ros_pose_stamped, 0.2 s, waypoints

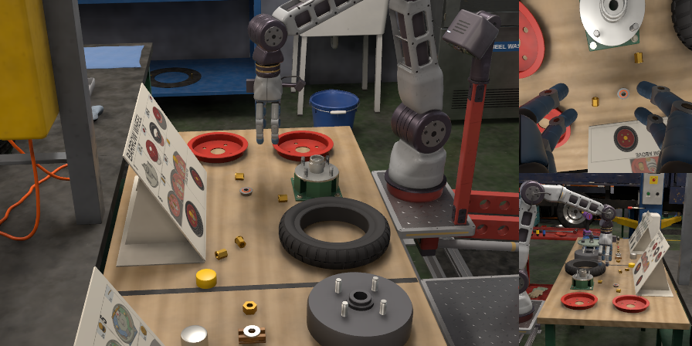R 750 145 157, -1 0 -100, 13 99 0, 83, tips 18 -52 147, 18 46 147, -18 46 147, -18 -46 147. Base. Camera 869 1739 866, -5 -89 -46, -100 6 -1
pose: {position: {x: 0.7505, y: 0.1446, z: 0.1566}, orientation: {x: -0.066, y: -0.998, z: -0.002, w: 0.004}}
gripper: {position: 0.0827}
thumb: {thumb_x: 0.0184, thumb_y: -0.0525, thumb_z: 0.1470}
index: {index_x: 0.0184, index_y: 0.0463, index_z: 0.1470}
middle: {middle_x: -0.0184, middle_y: 0.0463, middle_z: 0.1470}
ring: {ring_x: -0.0184, ring_y: -0.0462, ring_z: 0.1470}
base: {forward: 0.0000, left: 0.0000, turn_left: 0.000}

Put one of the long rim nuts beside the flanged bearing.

pose: {position: {x: 0.8074, y: 0.1090, z: 0.1363}, orientation: {x: -0.085, y: -0.996, z: -0.001, w: 0.002}}
gripper: {position: 0.0539}
thumb: {thumb_x: 0.0184, thumb_y: -0.0384, thumb_z: 0.1470}
index: {index_x: 0.0184, index_y: 0.0279, index_z: 0.1470}
middle: {middle_x: -0.0184, middle_y: 0.0279, middle_z: 0.1470}
ring: {ring_x: -0.0184, ring_y: -0.0279, ring_z: 0.1470}
base: {forward: 0.0000, left: -0.0003, turn_left: 0.000}
